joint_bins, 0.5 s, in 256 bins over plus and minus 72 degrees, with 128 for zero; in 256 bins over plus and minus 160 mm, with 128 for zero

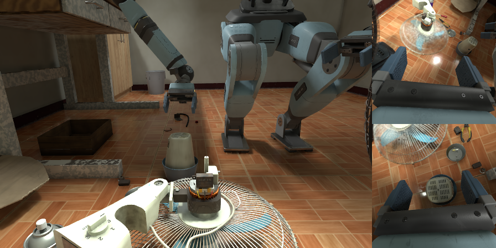R joints -5 60 -78 101 -55 -59 -50, 223 -419 275, 76 -11 -64, -15 -99 0, 94. L joints 12 33 -57 107 59 -24 148, 420 27 454, 32 -85 -42, -93 -36 3, 94. Torso joints 10. Camera 1040 -376 471, -95 -2 -30, -2 100 -2

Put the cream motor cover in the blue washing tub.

done
